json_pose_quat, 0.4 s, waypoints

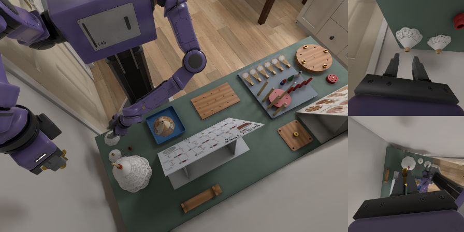R 601 -205 588, 9 -17 -98, -88 -47 0, 10. L 357 -206 86, -15 -69 -71, 98 -21 0, 36. Camera 768 14 973, -38 10 -92, 39 92 -6
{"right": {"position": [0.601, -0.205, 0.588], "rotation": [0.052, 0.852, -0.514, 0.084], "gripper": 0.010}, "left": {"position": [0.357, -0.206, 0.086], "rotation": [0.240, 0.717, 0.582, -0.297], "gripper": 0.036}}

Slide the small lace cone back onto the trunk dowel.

{"right": {"gripper": 0.000}, "left": {"position": [0.350, -0.231, 0.059], "rotation": [0.241, 0.719, 0.581, -0.296]}}
